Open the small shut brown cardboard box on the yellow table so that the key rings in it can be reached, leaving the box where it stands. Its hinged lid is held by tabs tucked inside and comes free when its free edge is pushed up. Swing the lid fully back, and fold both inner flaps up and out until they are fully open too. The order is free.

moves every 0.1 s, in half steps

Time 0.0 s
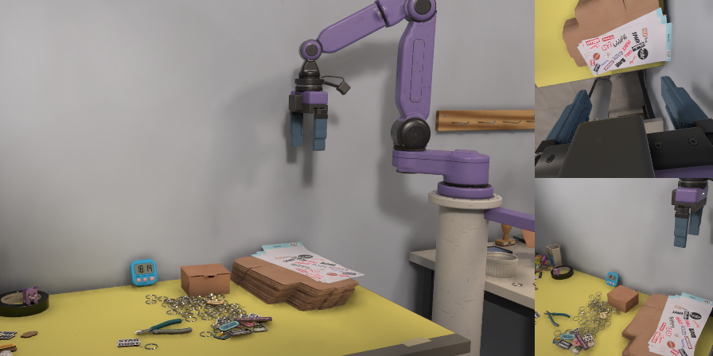C509 R521539649500600500455500589094e583456653

R500500500500500500460
R492512494504500502460
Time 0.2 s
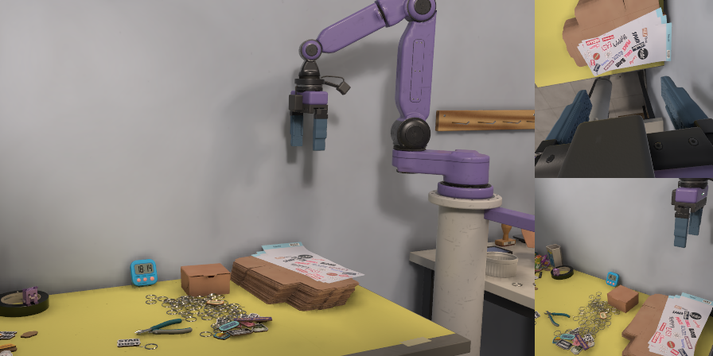C509 R521539649500600500454500589094e583456653

R478530485509502504460
R465550477514502507500
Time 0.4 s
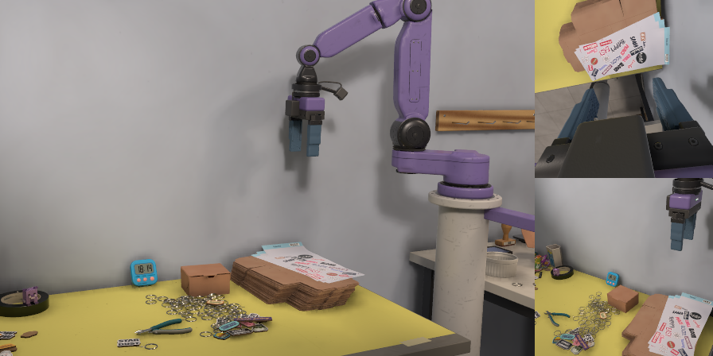C509 R518544647498600505455495589058e580456652

R453564469520502509460
R448570464522504510460
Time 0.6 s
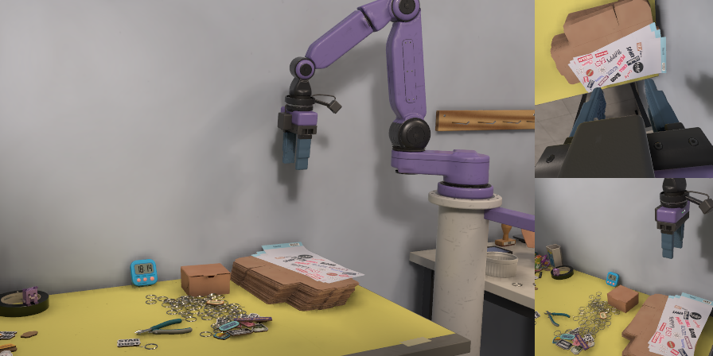C509 R514549644496599511456488589054e572457648

R449572463523504511460
R448572464523502511460
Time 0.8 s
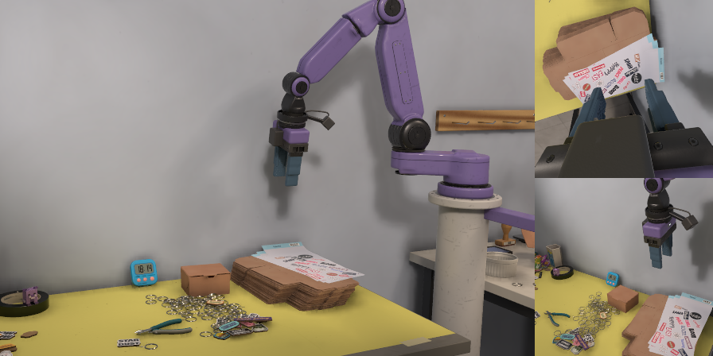C509 R507560639491597522458476588049e563458642

R446570464522502510500
R446570464522504510466
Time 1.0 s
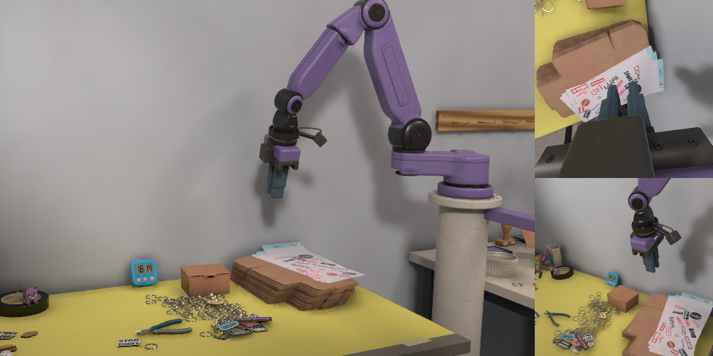C509 R502565636489595528459470586014e553462635

R448570464523504511500
R448570464523504513500
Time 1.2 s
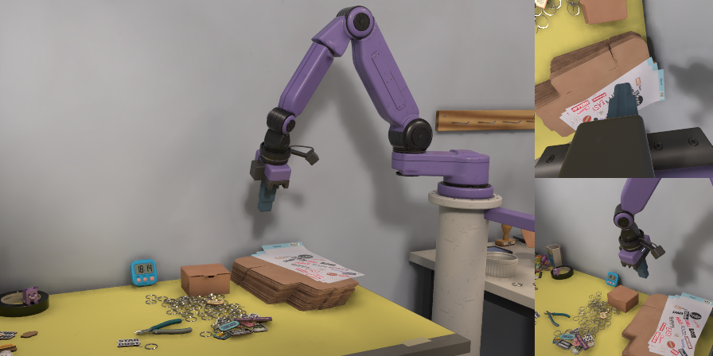C509 R495575631485591539463458583000e543468627

R447570462523504513500
R447570462522504510500
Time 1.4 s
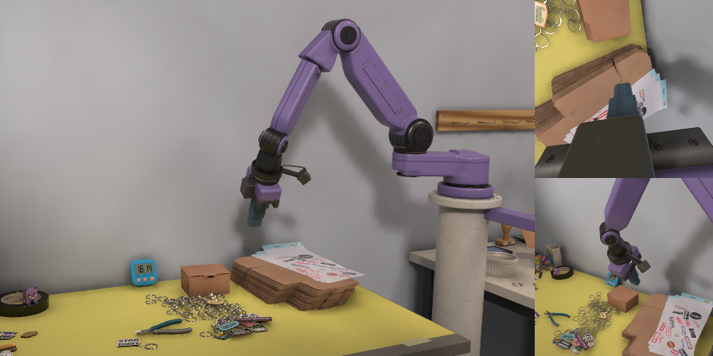C509 R489583627482586547466450579000e535475618

R448570464522504510500
R448568464523502511500
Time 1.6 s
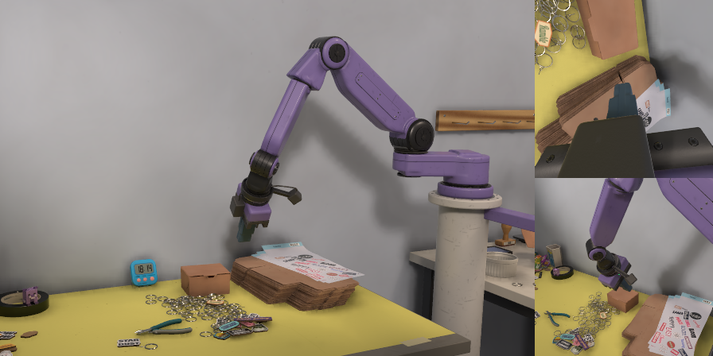C509 R484591623480581555469442575000e528485611

R446568464523502511500
R446568464522504510500
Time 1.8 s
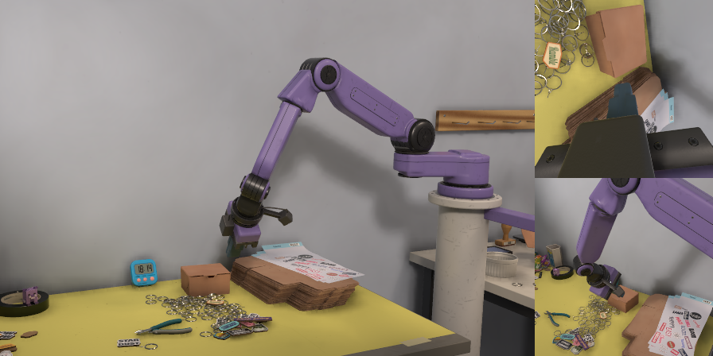C509 R478599619477575562472434570000e524496604

R448568464522504510500
R456560466519502511500
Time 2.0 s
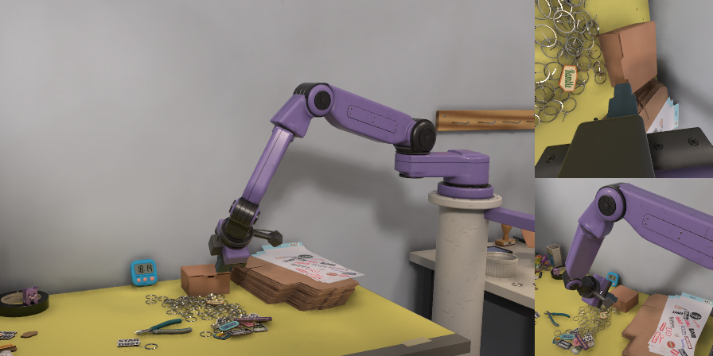C509 R472606615476569568475428565000e520509598

R465544475515502510500
R478526485509500504500
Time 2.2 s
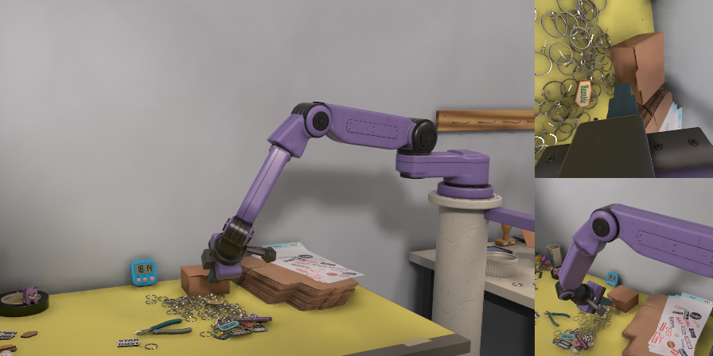C509 R469611613474565572478424561000e519519594

hold
hold
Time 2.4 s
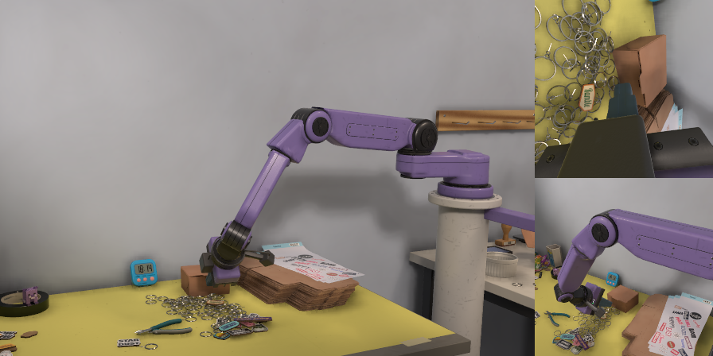C509 R469611613474564572478423560000e519522594

hold
hold
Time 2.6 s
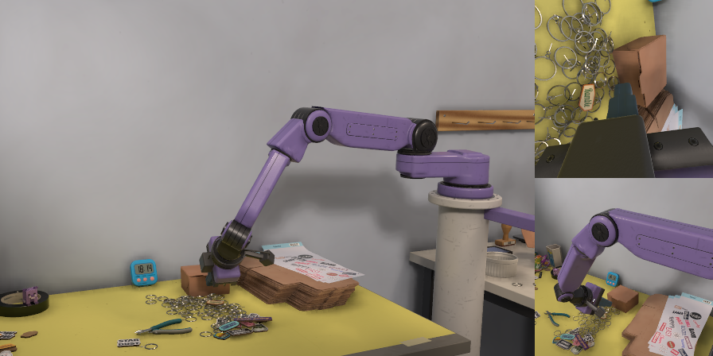C509 R469611613474564572478423560000e519521594

R498504513
R496508527
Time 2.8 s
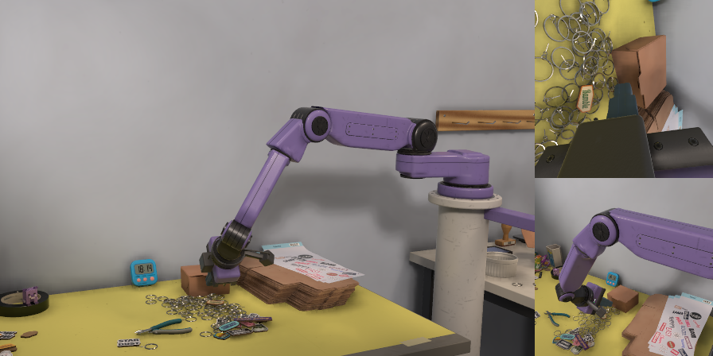C509 R468612615474564572478423560000e519521594

R494510531
R493506523
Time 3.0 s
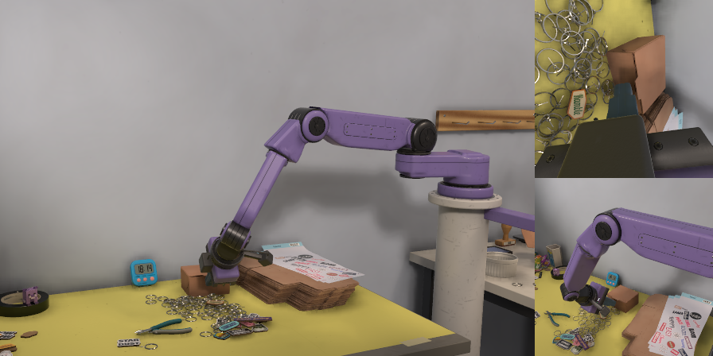C509 R468613618474564572478423560000e518522596

R495502515
R498500510
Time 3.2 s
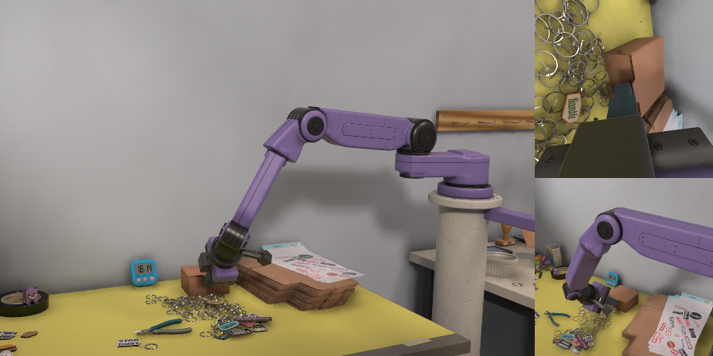C509 R467613619474564572478424560000e517522598

R497496505
R499490502
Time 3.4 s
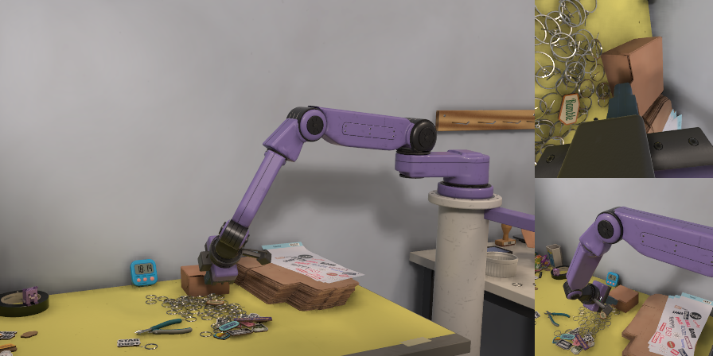C509 R467612619474564572478424560000e517521598

R499484502
R499482502
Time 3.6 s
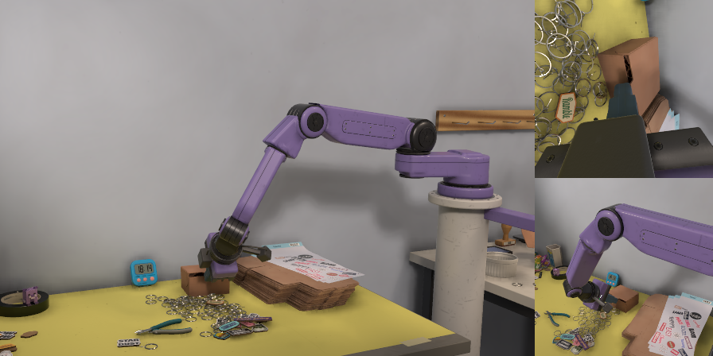C509 R467611620474564572478424560000e517520598

R499482502
R498480504
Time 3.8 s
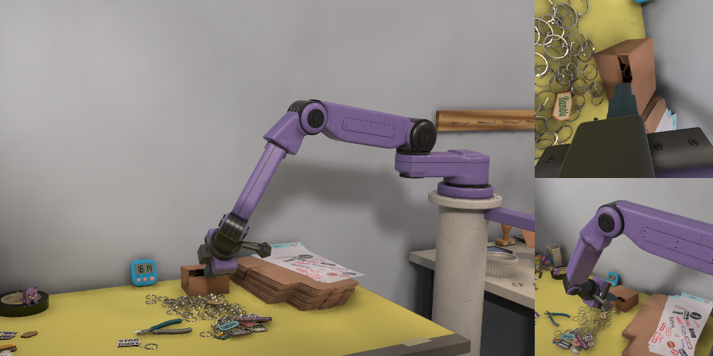C509 R467609620474564572478424560000e517518598

R499478506
R499476506
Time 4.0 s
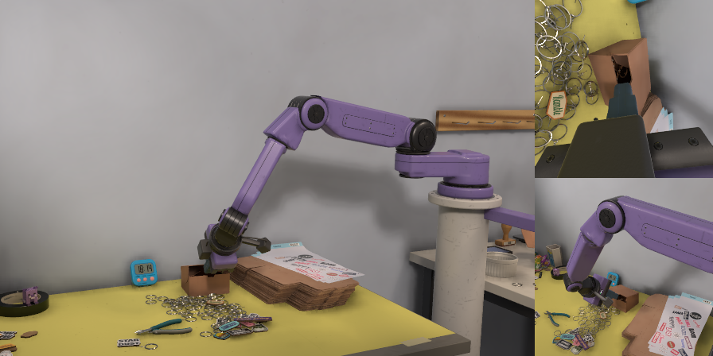C509 R467606621474564572478424561000e518516599

R497478507
R496480509
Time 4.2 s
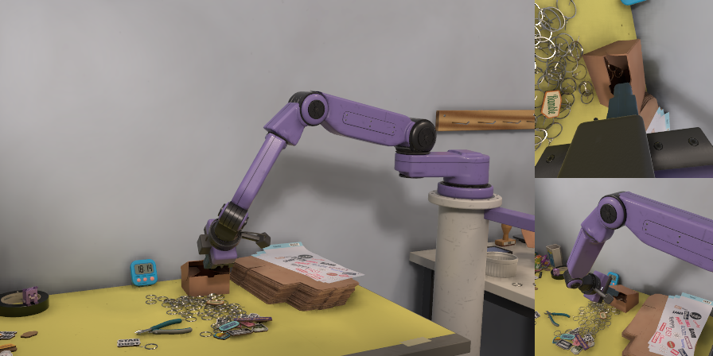C509 R466603621474564572478424561000e518514600

R499488506
hold
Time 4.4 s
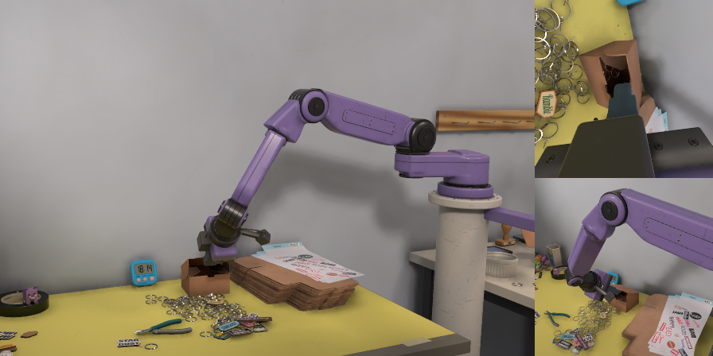C509 R466602622474564572478424561000e518512601

hold
hold
R496510505
